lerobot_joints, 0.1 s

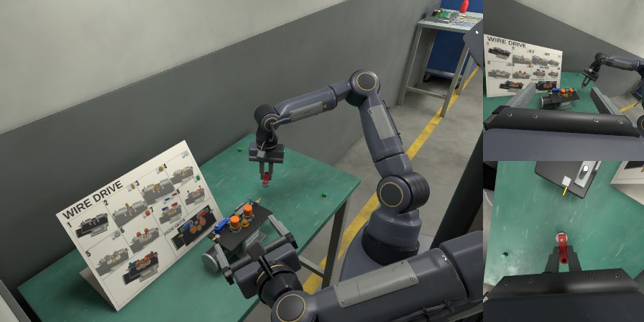R joints 34 38 59 93 128 -80 -65, 480 -218 931, -1 0 -100, 98 21 -1, 15. L joints 28 -17 -6 121 64 72 84, 371 235 1144, 65 -73 -21, -68 -69 26, 110. Torso joints 449. Base. Camera 196 664 1664, 32 -75 -59, -93 -38 -2
{"right_j1.pos": 34.0, "right_j2.pos": 38.4, "right_j3.pos": 58.7, "right_j4.pos": 93.2, "right_j5.pos": 128.1, "right_j6.pos": -80.3, "right_j7.pos": -65.2, "right_grip.pos": 14, "left_j1.pos": 27.7, "left_j2.pos": -17.5, "left_j3.pos": -6.0, "left_j4.pos": 121.2, "left_j5.pos": 64.1, "left_j6.pos": 71.6, "left_j7.pos": 83.8, "left_grip.pos": 100, "t1.pos": 449.3, "forward.pos": 0.0, "left.pos": 0.0, "turn_left.pos": 0.0}

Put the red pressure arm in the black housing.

{"right_j1.pos": 26.5, "right_j2.pos": 38.8, "right_j3.pos": 56.9, "right_j4.pos": 90.3, "right_j5.pos": 130.2, "right_j6.pos": -82.3, "right_j7.pos": -52.6, "right_grip.pos": 6, "left_j1.pos": 27.7, "left_j2.pos": -17.5, "left_j3.pos": -6.0, "left_j4.pos": 121.2, "left_j5.pos": 64.1, "left_j6.pos": 71.7, "left_j7.pos": 83.7, "left_grip.pos": 100, "t1.pos": 449.3, "forward.pos": 0.1, "left.pos": -0.2, "turn_left.pos": 0.0}
